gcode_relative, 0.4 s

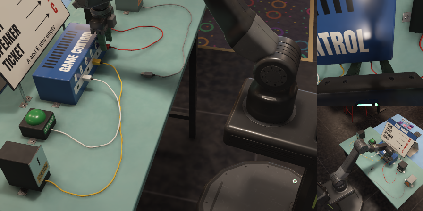R 662 -42 68, 0 0 -100, 15 -99 0, 45. Base. Camera -41 977 966, 32 -63 -71, -91 -40 -5

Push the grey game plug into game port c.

G91 G1 X-79.1 Y17.7 Z19.2 A0.0 B0.0 C1.4 S45.8
